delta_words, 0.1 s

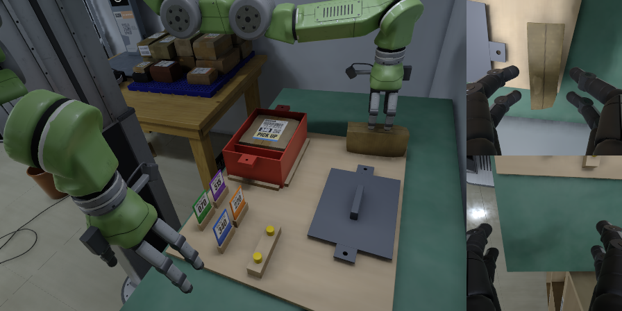R -192 391 265, 6 100 3, 92 -5 -40, 126, tips 18 -74 147, 18 74 147, -18 74 147, -18 -74 147. L 313 442 664, 0 100 0, 35 0 94, 62, tips 18 39 146, 18 -40 146, -18 -40 146, -18 40 146. Base. Camera 565, -10 60 79, 99 16 0

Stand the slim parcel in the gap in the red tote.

R right 0 L down 19 near 1 tipaway 0 close 2t500500500i500501500m500501500r500499500 B500500500
